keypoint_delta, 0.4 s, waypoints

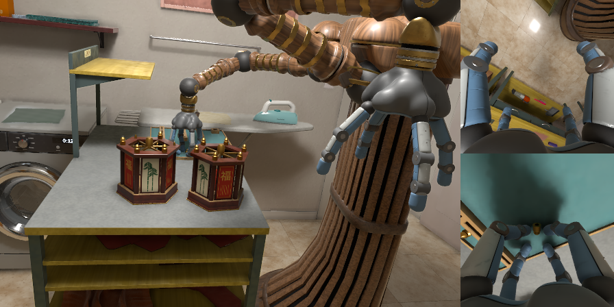R -145 518 1464, 1 100 0, 47 0 -88, 43, tips 0 -31 179, 31 0 179, 0 32 179, -31 0 179. L 297 204 570, 0 100 0, -2 0 100, 195, tips 0 110 179, 110 0 179, 0 -110 179, -110 0 179. Base. Camera 544, 3 33 94, 99 -10 0

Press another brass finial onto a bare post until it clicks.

R500501500501500496497501504t500503500i497500500m500498500r503500500 L500499500 B500500500
